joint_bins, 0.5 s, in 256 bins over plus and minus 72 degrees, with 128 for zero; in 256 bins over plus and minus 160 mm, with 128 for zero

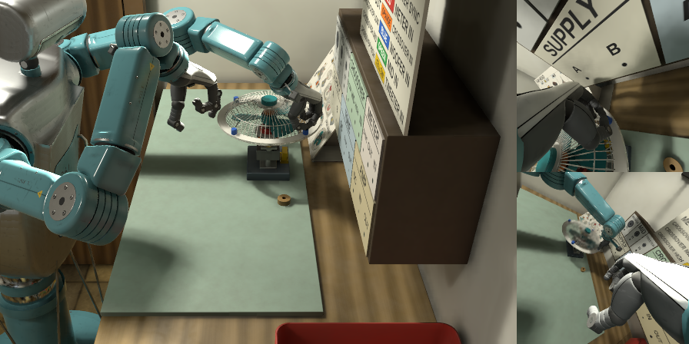R joints 113 44 -49 107 98 -98 23, 468 -164 1145, 0 0 -100, 71 71 0, 40, tips 15 9 115, 15 84 117, 6 44 74. L joints 120 7 -105 57 73 -87 89, 698 121 972, 1 0 -100, -77 -64 0, 0, tips 18 -39 106, 19 -52 108, 6 -43 74. Torso joints 191. Base. Camera 573 -1144 1671, 1 84 -54, 100 -1 1

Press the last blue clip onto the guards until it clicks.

128 128 128 127 128 128 128 104 128 128 128 128 128 128 128 128 128 125 128 127 129 126 130 130 0 130 114 118 131 141 118 128 128 124 128 128 128 128
